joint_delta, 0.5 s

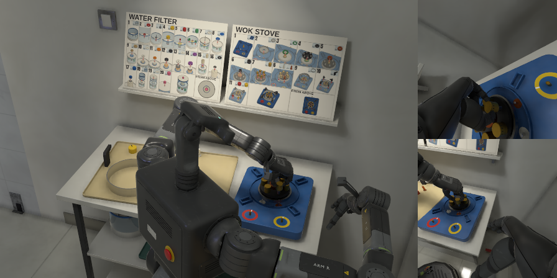R joints 80 52 -75 97 -77 60 -163, 478 -137 200, -35 36 -86, 83 55 -11, 96, tips 15 -12 123, 21 106 124, 4 106 125, -13 107 122, -28 104 102. L joints 94 43 -104 110 49 -61 48, 513 151 127, 11 22 -97, -88 47 1, 11, tips 15 -29 124, 15 -64 125, 6 -45 63, -10 -43 56, -22 -42 51. Torso joints 303. Base. Camera -543 -887 1309, 48 68 -56, 82 -57 0

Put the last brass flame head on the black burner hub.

L490499498495498506499489t501487496i502512496m500500500r500500500l501500500 B500500500
